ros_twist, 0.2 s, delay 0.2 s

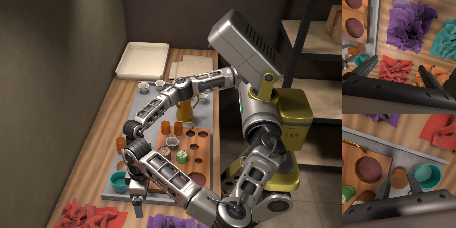R 482 113 93, -8 13 -99, 86 50 0, 44. L 420 340 252, 0 0 -100, 0 100 0, 110. Base. Camera 274 881 1063, 8 -76 -65, -99 -10 0

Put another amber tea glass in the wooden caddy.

right_twist: {linear: {x: -0.098, y: -0.152, z: 0.141}, angular: {x: -0.02, y: 0.00, z: 0.40}}
right_gripper: {position: 0.037}
left_twist: {linear: {x: 0.000, y: 0.000, z: 0.000}, angular: {x: 0.00, y: 0.00, z: 0.00}}
left_gripper: {position: 0.110}
cmd_vel: {linear: {x: 0.000, y: 0.000}, angular: {z: 0.00}}
